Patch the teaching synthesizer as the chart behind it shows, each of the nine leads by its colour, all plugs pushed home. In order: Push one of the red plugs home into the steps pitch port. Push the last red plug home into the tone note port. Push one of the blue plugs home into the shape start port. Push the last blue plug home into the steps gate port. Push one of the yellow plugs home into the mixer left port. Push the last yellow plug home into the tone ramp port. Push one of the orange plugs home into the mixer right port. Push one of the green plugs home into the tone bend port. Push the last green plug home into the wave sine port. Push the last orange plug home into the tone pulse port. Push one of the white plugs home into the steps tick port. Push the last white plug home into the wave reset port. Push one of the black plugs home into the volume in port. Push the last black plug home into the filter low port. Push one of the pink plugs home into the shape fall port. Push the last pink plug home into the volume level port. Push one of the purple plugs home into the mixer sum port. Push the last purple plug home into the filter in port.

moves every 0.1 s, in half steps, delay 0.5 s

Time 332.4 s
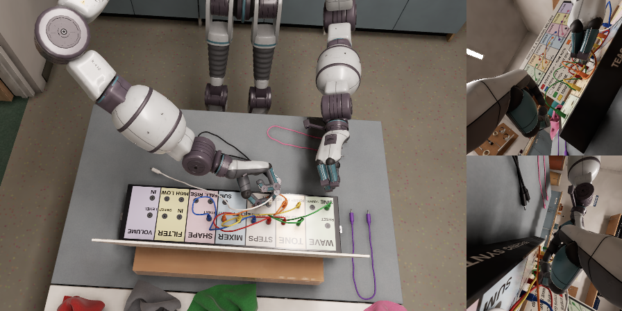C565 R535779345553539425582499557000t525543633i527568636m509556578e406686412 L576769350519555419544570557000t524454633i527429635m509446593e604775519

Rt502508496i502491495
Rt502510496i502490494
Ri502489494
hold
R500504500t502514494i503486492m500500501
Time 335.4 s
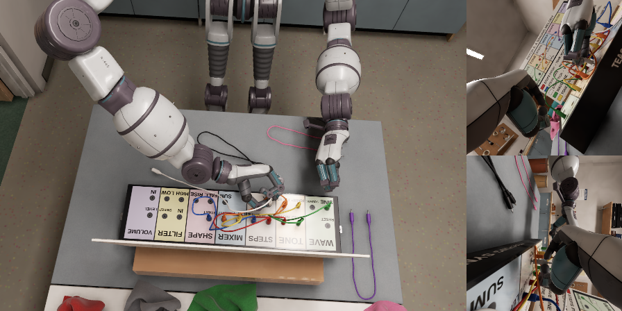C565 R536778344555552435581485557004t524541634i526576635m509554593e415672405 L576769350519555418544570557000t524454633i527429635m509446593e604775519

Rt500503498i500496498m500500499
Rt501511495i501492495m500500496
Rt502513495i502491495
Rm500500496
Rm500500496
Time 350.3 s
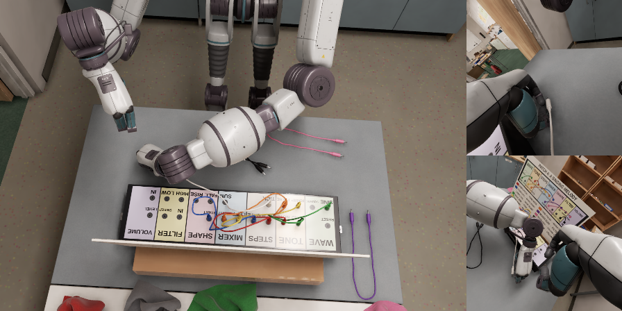C565 R436733386500600500538500408012t524535633i526581635m509554593e413764480 L446797378498600498583500445000t524455633i527429635m508446593e560741420

L498486499
hold
hold
hold
L502498507501496498500t500503500i499496500
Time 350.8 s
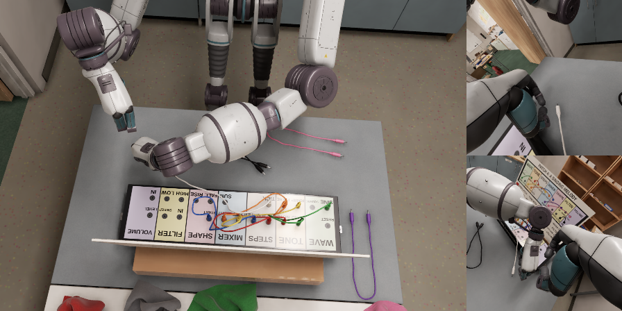C565 R436733386500600500538500408012t524535633i526581635m509554593e413764480 L445784377498600498583500445000t524455633i527429635m508446593e561738417

L502500515501492498500t500507501i499493500
L506500529501486498500t500510501i499491500
L509502538504480498500t500507500e534520516
L511500539507476498500
L511500533507474498500
L510504528507470498500
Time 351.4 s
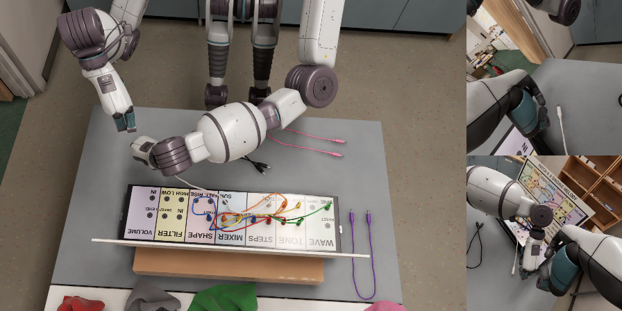C565 R436733386500600500538500408012t524535633i526581635m509554593e413764480 L445783378499600499584500446000t524456633i527427635m508446593e562738417

L511502521507466498500
L512502513510464498500
L512500508511464499500
L513502503508462499500
L513502498507462501500
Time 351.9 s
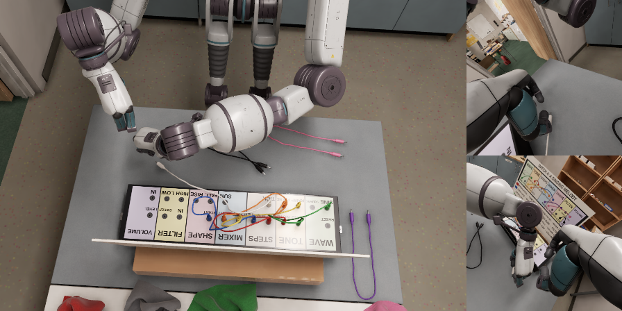C565 R436733386500600500538500408012t524535633i526581635m509554593e413764480 L448783387501600504593501464011t524464633i526419635m508446593e570744422

L511502499509464502500
L513502498509464502500
L514504499509464502500
L514502499509464502500
L513502498509464502500
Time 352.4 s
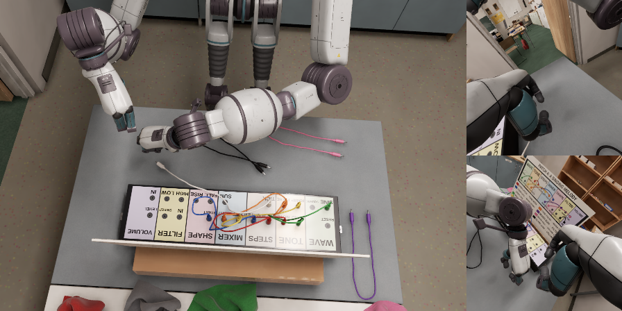C565 R436733386500600500538500408012t524535633i526581635m509554593e413764480 L450783390500599512600501494011t524464633i526419635m508446593e576749428

L512502495506464502500
L514504493506464502500
L514502491507464504500
L512502484506466505500
L511502475506468505500
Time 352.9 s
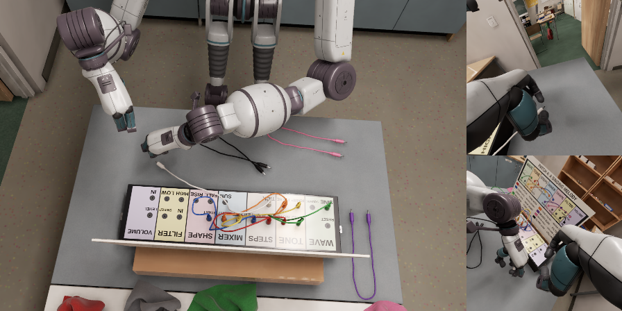C565 R436733386500600500538500408012t524535633i526581635m509554593e413764480 L453784390492598519596502528011t524464633i526419636m508446593e582755436

L508502470505470504500
L507502461503472505500
L507504456503474505500
L507502453502478504500
L502500462502484501500e495498493
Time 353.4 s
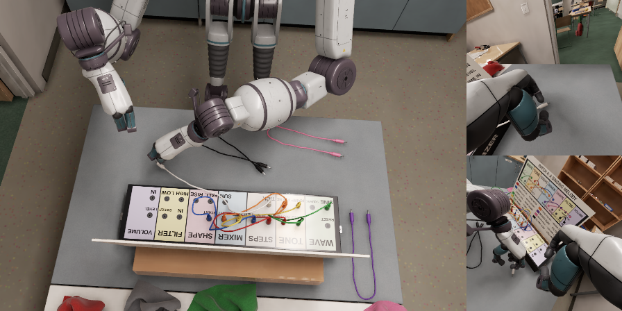C565 R436733386500600500538500408012t524535633i526581635m509554593e413764480 L457784387481596522581503558011t524464633i526419636m508446593e585761445

L501500474500490500500e503492487
L501500487499494502500e506494490
L501500496e504498498
L502502501500500500500
hold
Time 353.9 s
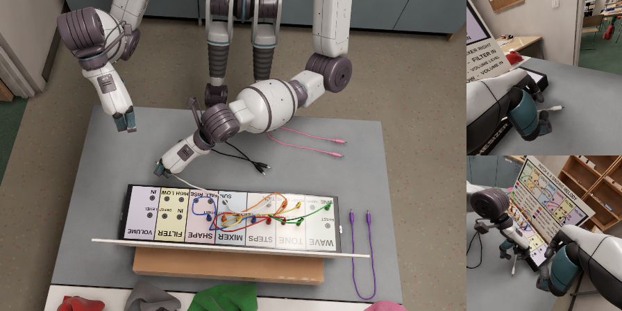C565 R436733386500600500538500408012t524535633i526581635m509554593e413764480 L458784377471594521565503576012t524464633i526419636m508446593e583764449

L499502502
L493512505500502500500
L485520511500504500500
L472536520500506500500
L462550528500510500500
